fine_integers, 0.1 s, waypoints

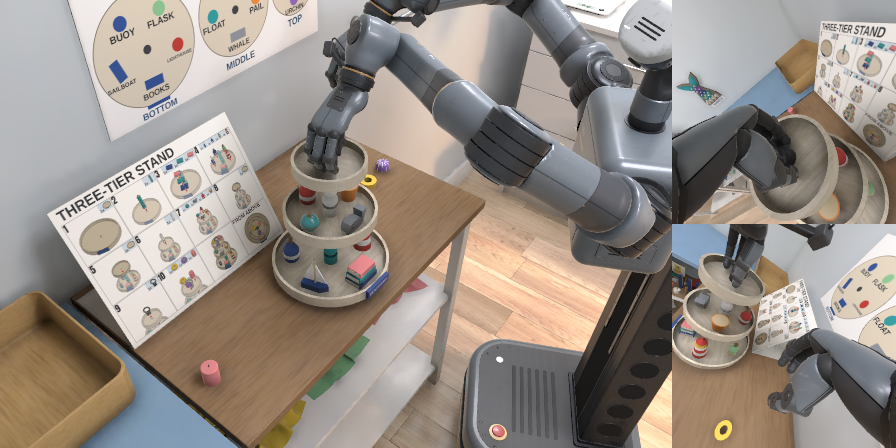R 601 -128 303, 0 -1 -100, 77 64 0, 42, tips 17 18 124, 26 76 125, 6 76 125, -13 40 67. L 601 120 293, -1 -1 -100, -41 -91 1, 33, tips 17 -22 123, 26 -72 124, 6 -71 124, -15 -71 121. Base. Camera 393 1018 970, 16 -72 -68, -98 -21 0
60089,-12836,30350,13254,28443,-67,4169,1693,1777,12390,2619,7600,12456,560,7593,12488,-1310,4014,6666,60140,11989,29314,30613,-6550,-68,3263,1681,-2229,12302,2579,-7162,12420,560,-7122,12413,-1472,-7075,12065,0,0,0

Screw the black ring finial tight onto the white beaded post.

60018,-12858,30390,13079,28472,116,4197,1701,1754,12391,2625,7605,12453,560,7656,12481,-1312,4014,6676,60053,12068,29497,30969,-5369,-7,2664,1681,-2529,12302,2579,-6762,12420,560,-7175,12432,-1472,-6675,12065,3,-1,-1
